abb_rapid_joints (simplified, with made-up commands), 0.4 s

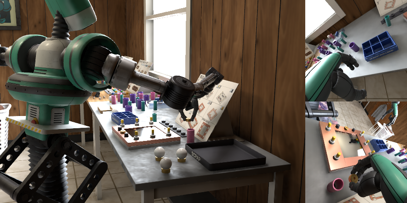R joints 67 40 -49 66 99 -97 -88, 541 -232 868, -1 2 -100, -31 95 2, 16, tips 15 31 124, 24 62 126, 6 61 125, -10 42 56, -22 42 51. L joints 96 99 -94 126 73 -49 23, 441 358 915, 1 0 -100, -98 17 -1, 61, tips 15 -9 125, 24 -85 125, 6 -84 125, -10 -41 66, -21 -39 60. Torso joints 225. Base. Camera -628 -1108 1222, 72 67 -19, 68 -73 -1
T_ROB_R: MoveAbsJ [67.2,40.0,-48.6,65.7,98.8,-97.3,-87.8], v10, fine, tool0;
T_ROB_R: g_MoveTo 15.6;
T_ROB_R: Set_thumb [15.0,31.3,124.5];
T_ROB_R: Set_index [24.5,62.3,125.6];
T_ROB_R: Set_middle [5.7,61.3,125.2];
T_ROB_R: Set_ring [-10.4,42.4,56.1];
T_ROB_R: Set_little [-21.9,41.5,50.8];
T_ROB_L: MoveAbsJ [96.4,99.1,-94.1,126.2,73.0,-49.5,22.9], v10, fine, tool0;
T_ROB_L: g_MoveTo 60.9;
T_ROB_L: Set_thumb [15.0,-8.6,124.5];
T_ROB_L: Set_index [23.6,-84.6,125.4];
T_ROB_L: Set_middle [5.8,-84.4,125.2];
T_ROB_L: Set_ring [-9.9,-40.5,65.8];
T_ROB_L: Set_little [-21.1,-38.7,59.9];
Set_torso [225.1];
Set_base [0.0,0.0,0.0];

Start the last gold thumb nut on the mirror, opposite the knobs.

T_ROB_R: MoveAbsJ [75.2,26.5,-57.8,55.2,97.1,-109.4,-108.2], v200, fine, tool0;
T_ROB_R: g_MoveTo 0.6;
T_ROB_R: Set_thumb [17.1,52.2,117.1];
T_ROB_R: Set_index [22.2,50.7,121.7];
T_ROB_R: Set_middle [5.5,52.0,121.4];
T_ROB_R: Set_ring [-10.6,42.6,55.9];
T_ROB_R: Set_little [-21.5,41.5,50.8];
T_ROB_L: MoveAbsJ [96.3,99.1,-94.2,126.1,72.9,-49.3,22.9], v10, fine, tool0;
T_ROB_L: Set_thumb [14.9,-8.8,124.5];
T_ROB_L: Set_index [23.6,-85.4,125.4];
T_ROB_L: Set_middle [5.6,-85.2,125.5];
T_ROB_L: Set_ring [-10.0,-40.6,65.8];
T_ROB_L: Set_little [-20.8,-38.6,60.0];
Set_torso [226.0];
